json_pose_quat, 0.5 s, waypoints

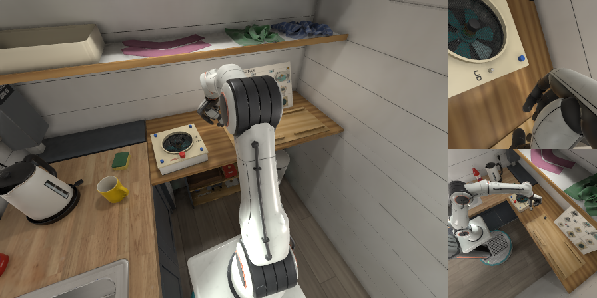R 713 -134 123, -14 -41 -90, 87 38 -31, 20, tips 24 37 155, 24 96 156, 9 62 105, -14 57 94, -30 55 85. Camera 16 125 725, 63 -27 -73, -40 -92 0
{"arm": {"position": [0.713, -0.134, 0.123], "rotation": [0.051, 0.515, 0.828, -0.218], "gripper": 0.020, "thumb": [0.024, 0.037, 0.155], "index": [0.024, 0.096, 0.156], "middle": [0.009, 0.062, 0.105], "ring": [-0.014, 0.057, 0.094], "little": [-0.030, 0.055, 0.085]}}

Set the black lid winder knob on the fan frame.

{"arm": {"position": [0.786, -0.266, 0.063], "rotation": [0.156, 0.737, 0.634, -0.172], "middle": [0.009, 0.062, 0.106]}}
